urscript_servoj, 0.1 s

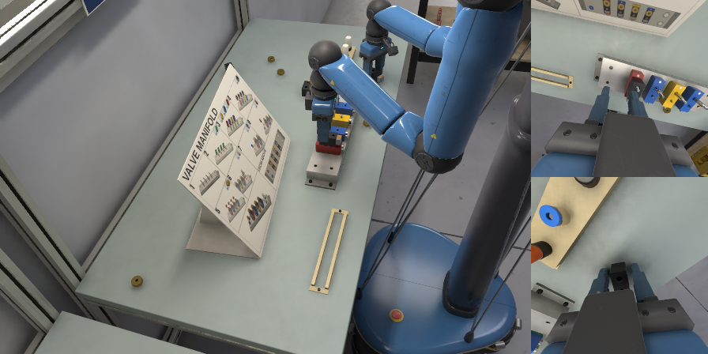R joints 36 -11 103 0 -91 -1, 310 -383 19, 0 0 -100, -57 -82 0, 43. L joints -28 -4 117 0 -113 34, 364 67 140, 0 0 -100, 12 -99 0, 36. Torso joints 831. Base. Camera 147 945 953, 28 -62 -73, -94 -33 -9
servoj([0.6306, -0.1976, 1.7926, 0.0024, -1.5938, -0.0199]) # right
rq_move(139) # right
servoj([-0.4827, -0.0642, 2.0470, -0.0018, -1.9797, 0.5989]) # left
rq_move(158) # left
set_torso([0.831])
set_base([0.000, 0.000, 0.0000])

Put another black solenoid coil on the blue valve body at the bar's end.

servoj([0.6303, -0.1981, 1.7872, 0.0025, -1.5864, -0.0198]) # right
set_base([0.000, 0.000, -0.0005])
